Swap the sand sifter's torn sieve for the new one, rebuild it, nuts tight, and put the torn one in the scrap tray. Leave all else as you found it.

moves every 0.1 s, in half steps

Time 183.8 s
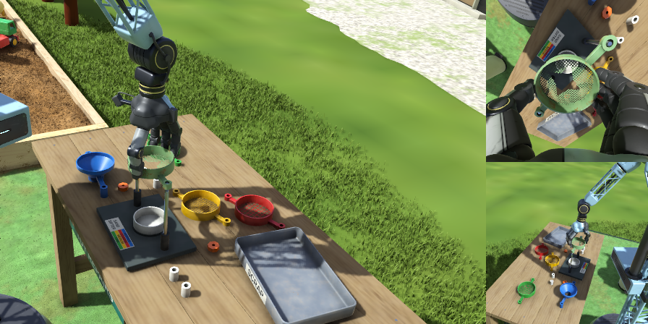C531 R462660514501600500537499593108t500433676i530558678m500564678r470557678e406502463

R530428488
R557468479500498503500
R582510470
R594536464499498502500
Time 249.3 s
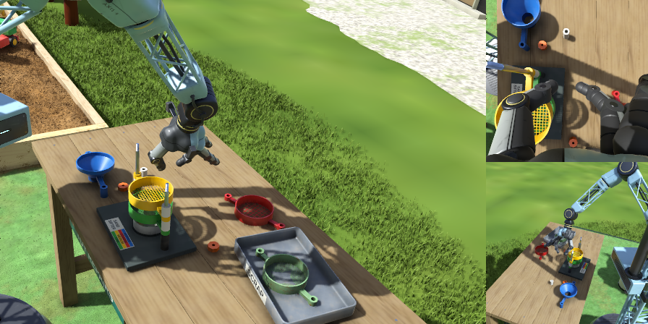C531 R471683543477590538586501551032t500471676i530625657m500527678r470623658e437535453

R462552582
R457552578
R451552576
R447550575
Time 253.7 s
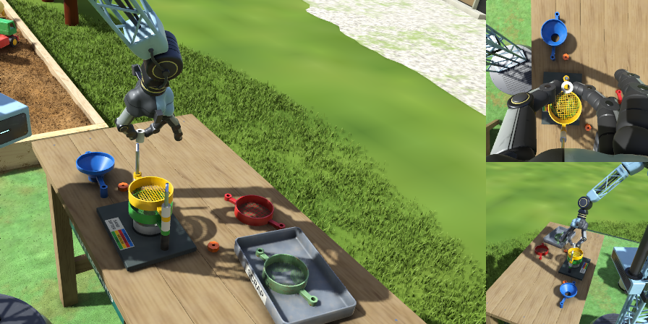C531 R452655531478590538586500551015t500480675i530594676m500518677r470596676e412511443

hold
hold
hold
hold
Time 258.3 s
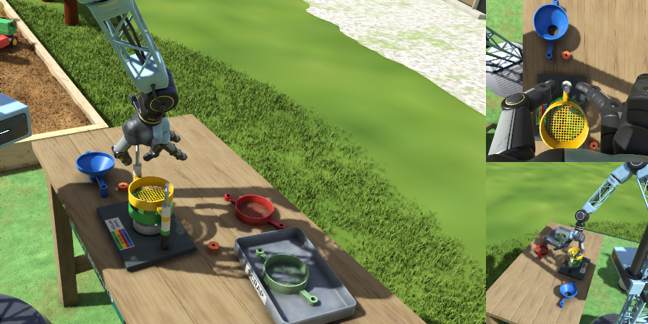C531 R450674535478590537586500552033t500471675i530623659m500527678r470620661e425521448

R509406502r500505496
R523424503500496500500i500504496
R549466505497484495500
R572508508495472491500
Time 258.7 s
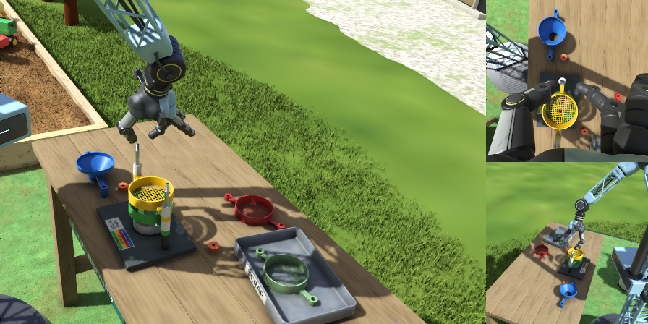C531 R455658535478591535583498556033t500471675i530622659m500527678r470625657e417514448

R585540511493468489500i500504496
R591554510493468487500
R591558510494468485500
R593558511492468484500
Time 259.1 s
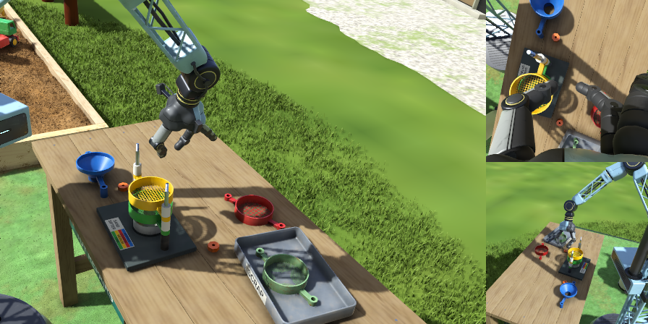C531 R474669537478594526567495574033t500471675i530622660m500527678r470625657e431526455

R594558510491468485500
R593558511491468485500
R594558510492470484500
R594558510492470484500
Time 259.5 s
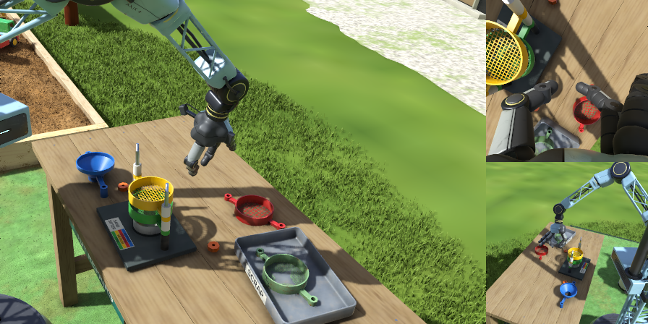C531 R491680539482597517549494587033t500471675i530622660m500527678r470625657e443541464

R591558510492468484500
R593558511492468484500
R594558510492468484500e535574540
R591558510492468484500e533578539
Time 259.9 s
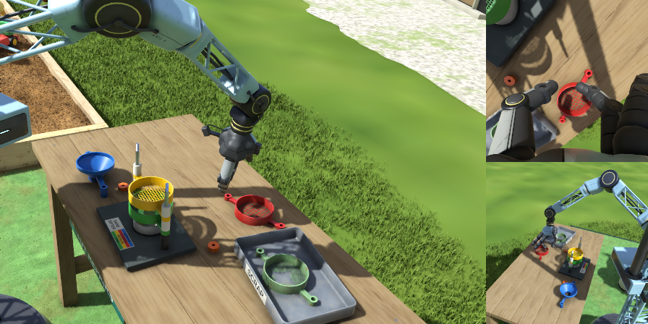C531 R514694541489599507524496597033t500471675i530622660m500527678r470625657e452557473

R588558511492470484500
R585554511492470484500
R568542507495476486500
R545528504497484490500
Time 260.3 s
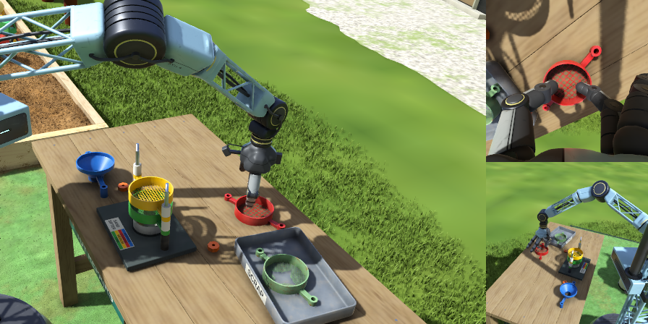C531 R531705543497600501503499600033t500471675i530622660m500527678r470625657e457573481

R524512501498492493500
hold
hold
hold
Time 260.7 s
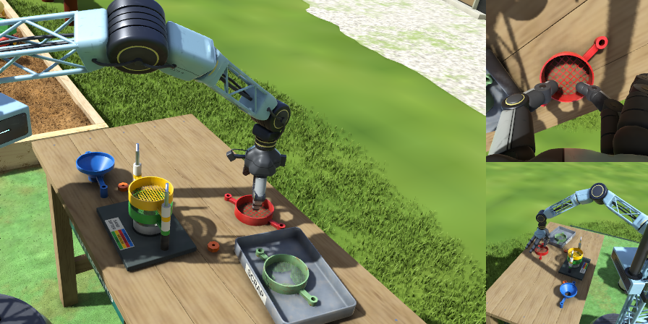C531 R534707543500600500500500600033t500471675i530622660m500527678r470625657e457576483

hold
hold
Rt500497502i500503498m500503502r500498502
Rt500481506i500495504m500518505r500491508
Rt500459506i500485511m500535505r500479515
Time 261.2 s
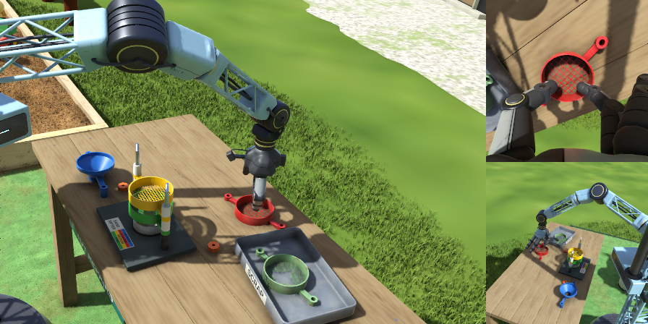C531 R535707543500600500500500600041t500467677i530622659m500531680r470623659e457575483

Rt500445500i500474516m500553500r500476516
Rt500454497i500474515m500548496r500474514
Rt500472495i500481509m500532494
Rt500484495
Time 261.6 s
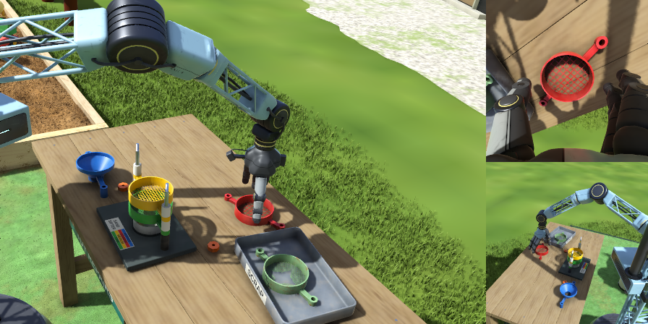C531 R534707543500600500500500600148t500415679i530595676m500586680r470594677e457575483

Ri500496502m500504498
hold
R500502500t500500499i500495501m500497500r500496501
R500506500t500505499i500492500m500493500r500492500
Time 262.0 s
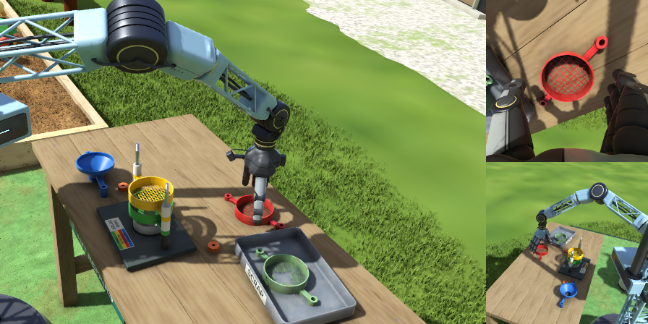C531 R535707543500600500500500600152t500409676i530590678m500590678r470591678e457576483

R498510499t500509500i500489500m500490500r500489500
R498510499t500510500i500490500m500490500r500489500
R500510500t500510500i500490500m500490500r500490500
R499510502t500508500i500496500m500496500r500495500
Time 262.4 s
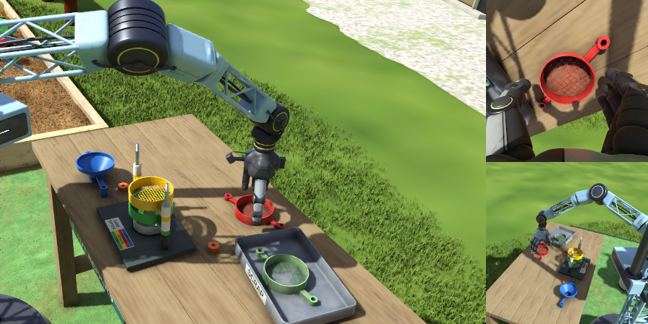C531 R534709543500600500500500600134t500420676i530577679m500577679r470577678e458577483

R499512502i500496500m500496500r500496500
R498512499t500497500i500499500m500499500r500499500
R501512498t500504502i500495501m500495501r500495501
R500510500t500499500i500499500m500499500r500499500
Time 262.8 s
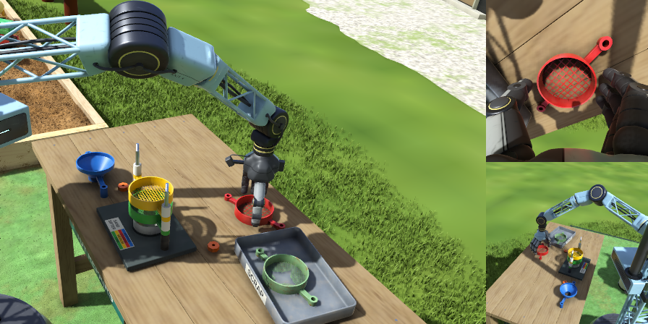C531 R534712543500600500500500600128t500422677i530573679m500574679r470573678e458579484

R500510500t500502499i500501499m500501499r500501499
R500510500t500507500i500498500m500498500r500497500
R500510500t500500499i500501500m500500499r500500499
R498510499t500502499i500497500m500497500r500496500
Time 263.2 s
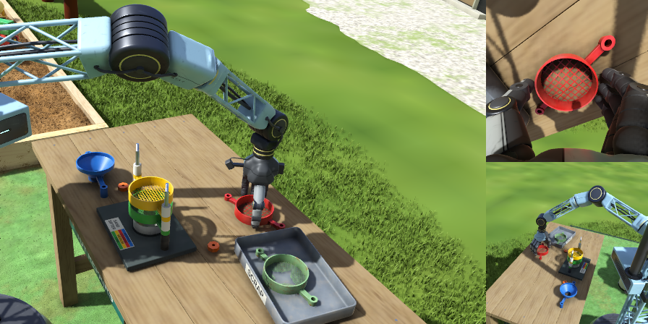C531 R534714544500600500500500600122t500427677i530572679m500572678r470571678e458580484

R498508499t500504499i500494500m500494500r500494500
Rt500508499i500490499m500491500r500491500
Rt500510500i500489500m500489500r500489500
Rt500509500i500489500m500488500r500488500
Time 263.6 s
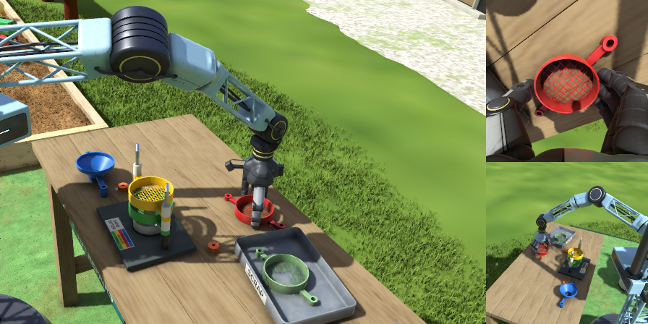C531 R534715543500600500500500600111t500432676i530563678m500566678r470563678e459581484

Rt500500501i500499500m500498500r500499500
Rt500507501i500498500m500494500r500499500
Rt500517502i500496501m500491501r500496501
R500496500t500520501i500493501m500490501r500493501
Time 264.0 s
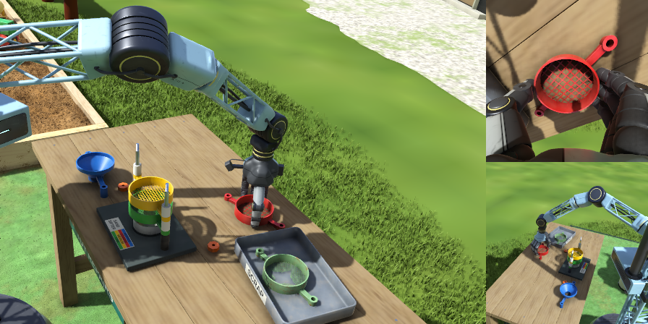C531 R534715543500600500500500600110t500432676i530560678m500565678r470559678e459581484

R500486500t500522500i500488500m500484501r500489500
R488470496t500521499m500482500r500488499
R470450489501504498500
R448436482501508498500
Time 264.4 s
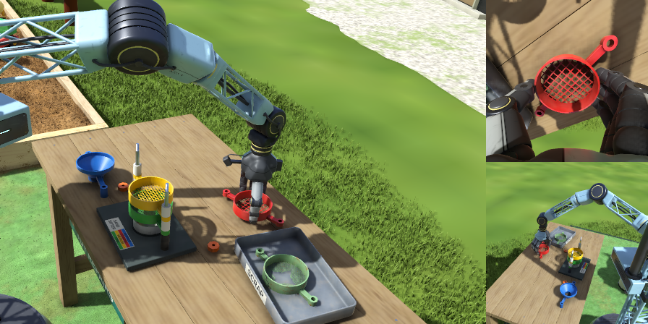C531 R531710543501600500501500600108t500433676i530559678m500565678r470557678e457574482

R429434477502512501500t500522500r500491500
R418436474500512503500e466404466
R415436472500512503500e460406466
R414436474500512503500e455406470
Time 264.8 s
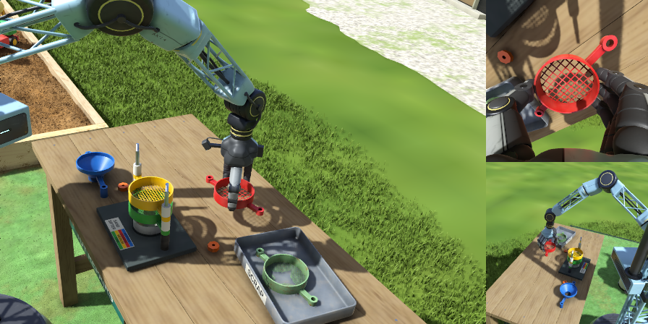C531 R515696537501600501509499600108t500433676i530558678m500564678r470557678e449552476

R413436472499514502500e451410475
R414436474499514502500e448412479
R414436474500512503500
R414436474500512503500
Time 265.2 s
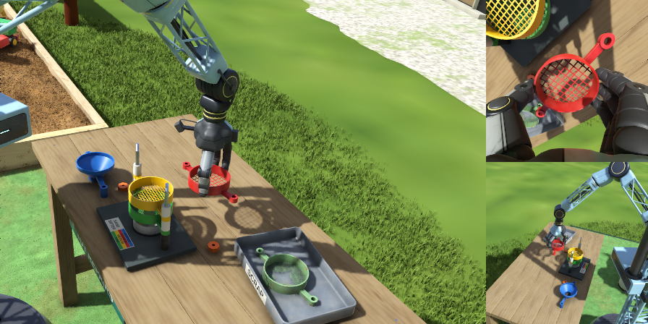C531 R497682531501600501519499598108t500433676i530558678m500564678r470557678e438532471

R414436474500512503500
R414436474500512503500
R414436474500512503500
R416438475499512502500
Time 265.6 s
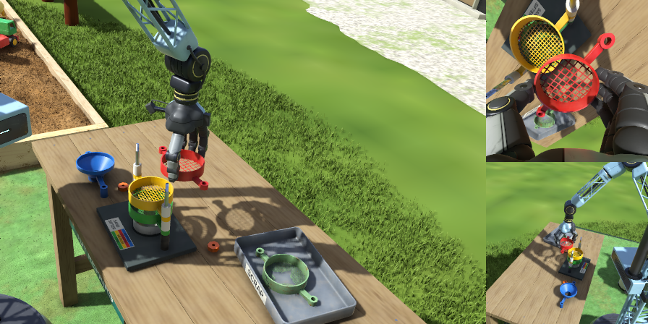C531 R478669525501600501528499596108t500433676i530558678m500564678r470557678e422515467

R417440476499512502500
R428448479500512503500
R447460484500508503500
R470476489
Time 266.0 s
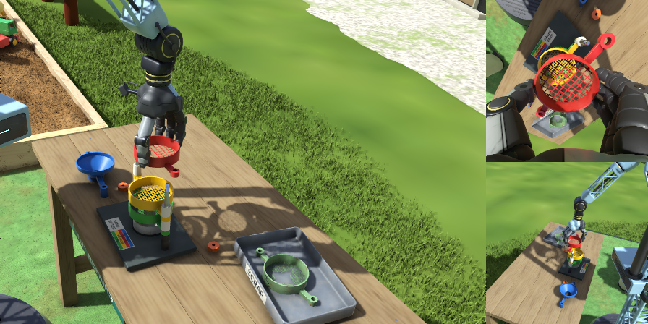C531 R463658521501600501536499593108t500433676i530558678m500564678r470557678e407503466

R488490499500502503500
hold
hold
hold
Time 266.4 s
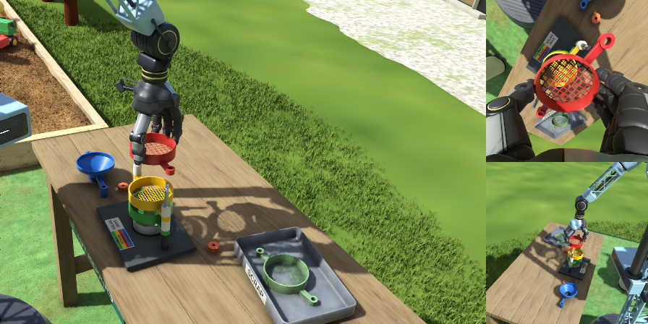C531 R462657520500600501536499593108t500433676i530558678m500564678r470557678e405502465

hold
hold
hold
R500500484501502498500
R499504469501506496500
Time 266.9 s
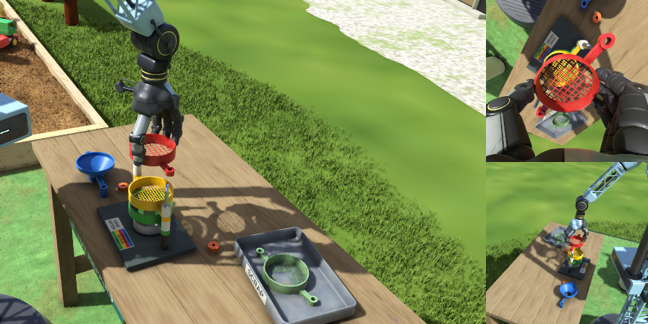C531 R462657518501600501538499593108t500433676i530558678m500564678r470557678e405502465

R499508466501506496500
R498512476501504498500
R500514487501504498500
R501512496
